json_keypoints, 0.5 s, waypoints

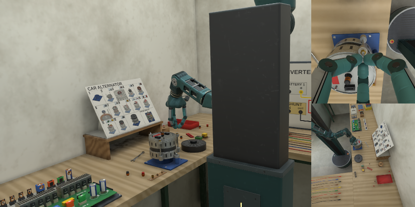R 193 506 176, -1 0 -100, -53 -84 0, 4, tips 0 -10 153, 8 5 152, -9 5 153. Base. Camera -967 -376 552, 74 65 -18, 65 -76 -6
{"arm": {"points": [193.1, 505.0, 295.7, 198.9, 515.6, 175.7, 186.2, 495.5, 175.7], "thumb": [0.0, -10.3, 152.8], "index": [8.3, 4.8, 152.3], "middle": [-9.2, 5.3, 152.7]}, "base": [0.0, 0.0, 0.000]}

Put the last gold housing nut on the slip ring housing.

{"arm": {"points": [137.2, 496.9, 313.4, 147.7, 514.6, 193.3, 126.2, 478.8, 193.4], "thumb": [0.0, -19.6, 152.8], "index": [16.5, 9.9, 152.2], "middle": [-16.2, 9.3, 152.7]}, "base": [0.1, 0.0, 0.000]}
